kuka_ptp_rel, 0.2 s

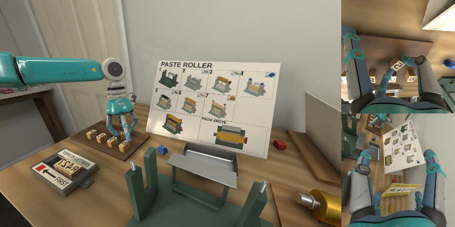R joints 16 67 3 128 -81 57 -103, 419 -253 310, 47 75 -47, 83 -55 -5, 126, tips 0 -73 123, 72 0 123, 0 72 123, -72 0 123. L joints 45 53 -47 86 -104 89 -7, 466 324 34, -11 -11 -99, 75 -67 -1, 27, tips 0 18 123, 95 0 110, 0 -22 123, -95 0 110. Torso joints 490. Camera 162 32 295, 84 31 -44, 35 -94 0

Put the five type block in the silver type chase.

L: PTP_REL {A1 0.34, A2 0.47, A3 0.27, A4 0.69, A5 0.48, A6 0.61, A7 0.40}
L: GRIP(10.6)
L: SET_thumb({thumb_x 0.0, thumb_y 1.4, thumb_z 0.2})
L: SET_middle({middle_x 0.0, middle_y -1.2, middle_z 0.1})
